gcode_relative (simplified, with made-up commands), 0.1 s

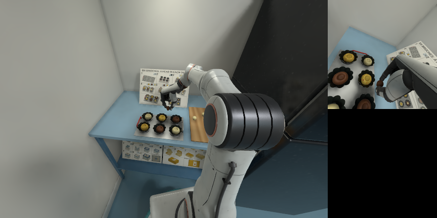R 618 6 969, -2 0 -100, 71 70 -2, 8, tips 22 45 176, 22 87 178, 10 63 95, -14 59 84, -31 58 76. Base. Head -10 39. Camera 26 141 1441, 76 -14 -63, -17 -98 0

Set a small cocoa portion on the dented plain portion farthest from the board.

G91 G1 X2.8 Y24.2 Z-0.5 A0.1 B0.1 C-2.1 S0.0
